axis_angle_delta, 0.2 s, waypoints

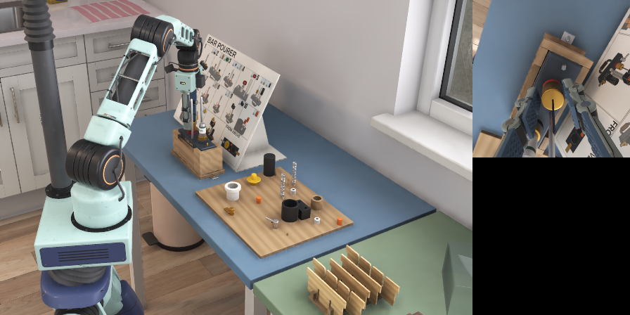R 288 541 130, 0 1 -100, 46 89 1, 35. Base. Camera 188 -1323 1001, 12 87 -48, 99 -13 1

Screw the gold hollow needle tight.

position: 0.0 0.2 0.0; rotation: 0.00 0.02 -1.00 15.9; gripper: 2.0
